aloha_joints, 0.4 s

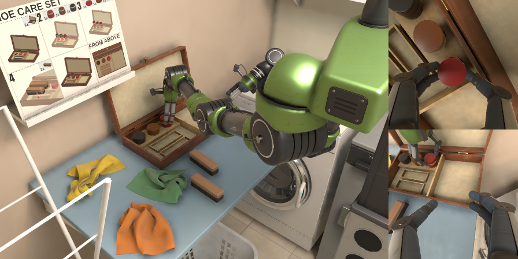R joints 23 12 119 66 -111 73, 572 -256 1032, 63 24 -74, 28 -96 -6, 59, tips 0 -39 146, 12 37 147, -12 38 146. L joints -27 57 35 0 -53 163, 765 -95 941, 9 16 -98, 77 -64 -3, 45, tips 0 30 144, 12 -33 146, -12 -31 146. Torso joints 619. Base. Camera -179 808 1815, 53 -61 -59, -75 -66 -1
[-0.468, 0.999, 0.607, 0.002, -0.919, 2.842, 0.35, 0.000, 0.030, 0.144, 0.012, -0.033, 0.146, -0.012, -0.031, 0.146, 0.396, 0.206, 2.070, 1.147, -1.946, 1.278, 0.47, 0.000, -0.039, 0.146, 0.012, 0.037, 0.147, -0.012, 0.038, 0.146, 0.619, 0.000, 0.000, 0.000]

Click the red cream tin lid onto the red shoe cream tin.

[-0.468, 1.000, 0.590, 0.002, -0.901, 2.842, 0.24, 0.000, -0.002, 0.132, 0.012, -0.005, 0.139, -0.012, -0.005, 0.138, 0.396, 0.206, 2.070, 1.147, -1.946, 1.278, 0.47, 0.000, -0.039, 0.146, 0.012, 0.037, 0.147, -0.012, 0.037, 0.146, 0.619, 0.000, 0.000, 0.000]
